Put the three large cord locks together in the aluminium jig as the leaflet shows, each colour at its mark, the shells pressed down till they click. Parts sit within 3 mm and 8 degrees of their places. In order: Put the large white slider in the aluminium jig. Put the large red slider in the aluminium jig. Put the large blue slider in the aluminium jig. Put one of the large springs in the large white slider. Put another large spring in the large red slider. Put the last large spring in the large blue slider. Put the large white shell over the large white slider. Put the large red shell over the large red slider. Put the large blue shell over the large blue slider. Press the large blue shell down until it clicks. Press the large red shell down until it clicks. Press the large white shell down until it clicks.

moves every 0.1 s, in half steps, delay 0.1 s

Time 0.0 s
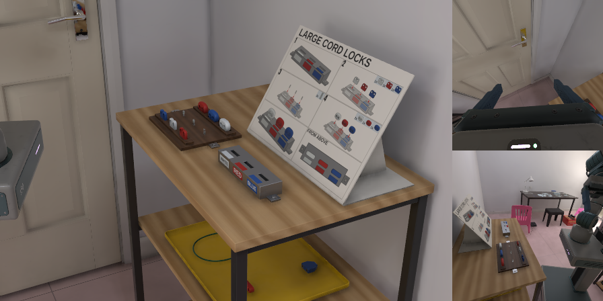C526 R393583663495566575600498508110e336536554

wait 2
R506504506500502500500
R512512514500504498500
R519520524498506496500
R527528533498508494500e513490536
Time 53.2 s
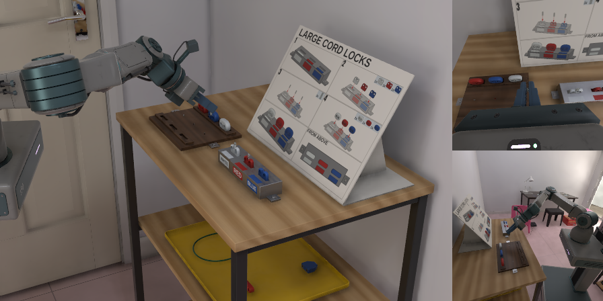C526 R495652615564569533546500411005e426598515

R550500403e455508457
R550500403e459508463
R550502403498502502500e463506467
R548502403e471508475
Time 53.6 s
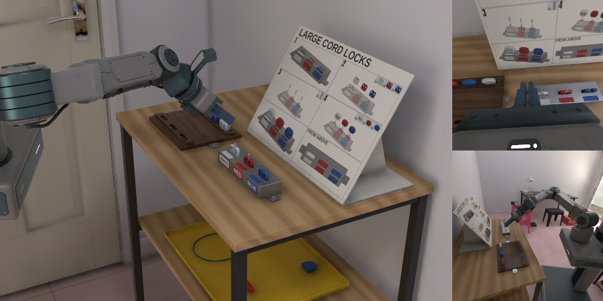C526 R506651595565569534546501411005e416599505

R548502403e475514477
R548502405
R546506409
R540514423
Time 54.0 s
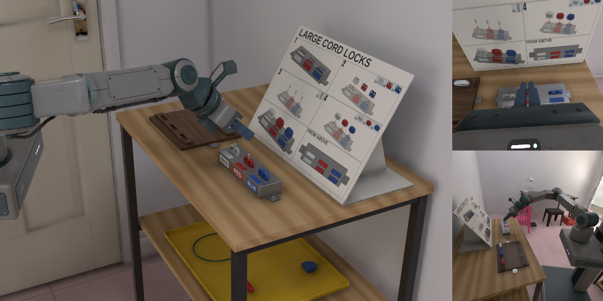C526 R516652574564569532545500411005e411601500

R532522439
R521528461500500500500e500532492
R510526480e502530494
R504516494e502516498
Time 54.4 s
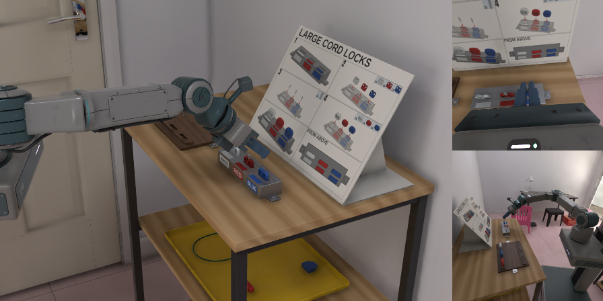C526 R523656561565569532545500411005e410607498

hold
hold
hold
hold
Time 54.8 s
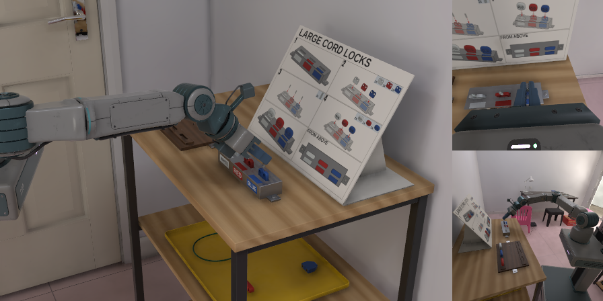C526 R524658560565569532545500411005e410609498

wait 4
R500504500
R500506498
R500508498
R500506500
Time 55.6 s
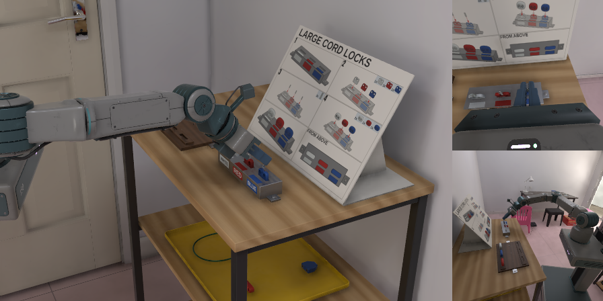C526 R524659560565569532545500411005e410609498

R500508500
R500508500
R500508500
R500508500
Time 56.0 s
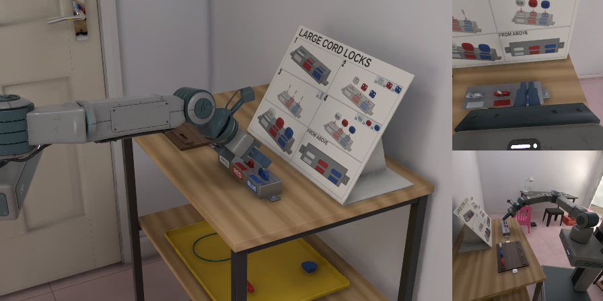C526 R524660560565569532545500411005e410610498

hold
R500506500
hold
hold
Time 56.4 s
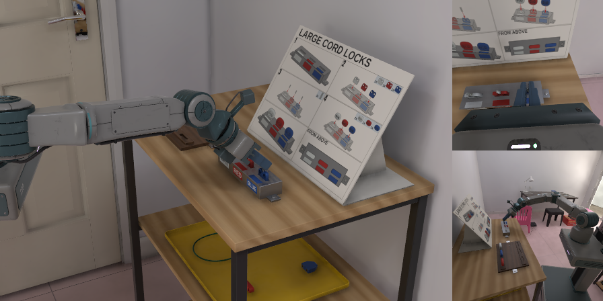C526 R524661560565569532545500411005e410610498

hold
R500500500500500500517
hold
hold
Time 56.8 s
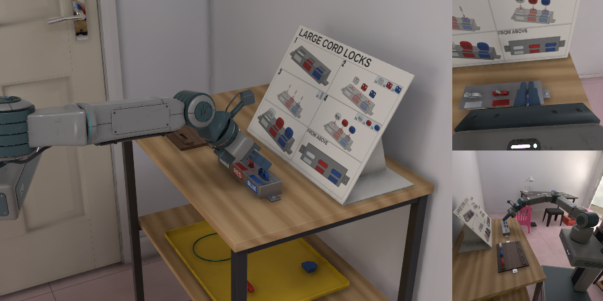C526 R524662560565569532545500411009e410611498

hold
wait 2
R494486498
R488470500
R478458515
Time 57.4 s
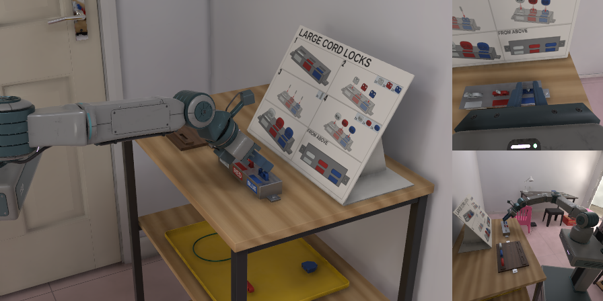C526 R523661560565569532545500411022e410610497

R471458535500500500533
R466468561e500466508
R464482583e514472516
R466494597e527478525
